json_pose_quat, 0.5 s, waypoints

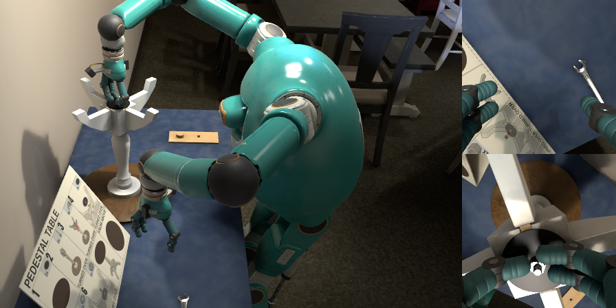R 507 -89 350, 2 -2 -100, 60 -80 2, 9, tips 0 -16 130, 12 6 127, -12 15 132. L 362 302 173, 1 0 -100, -80 60 0, 82, tips 0 50 145, 12 -49 147, -12 -49 147. Base. Camera 277 1201 1059, -8 -82 -56, -100 5 7
{"right": {"position": [0.507, -0.089, 0.350], "rotation": [0.010, 0.949, 0.314, 0.006], "gripper": 0.009, "thumb": [0.000, -0.016, 0.130], "index": [0.012, 0.006, 0.127], "middle": [-0.012, 0.015, 0.132]}, "left": {"position": [0.362, 0.302, 0.173], "rotation": [0.003, -0.449, 0.893, 0.000], "gripper": 0.082, "thumb": [0.000, 0.050, 0.145], "index": [0.012, -0.049, 0.147], "middle": [-0.012, -0.049, 0.147]}, "base": [0.000, 0.000, 0.000]}

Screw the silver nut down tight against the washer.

{"right": {"position": [0.503, -0.086, 0.351], "rotation": [0.009, 0.761, 0.649, 0.001], "gripper": 0.017, "thumb": [0.000, -0.018, 0.130], "index": [0.012, 0.016, 0.130], "middle": [-0.012, 0.017, 0.131]}}
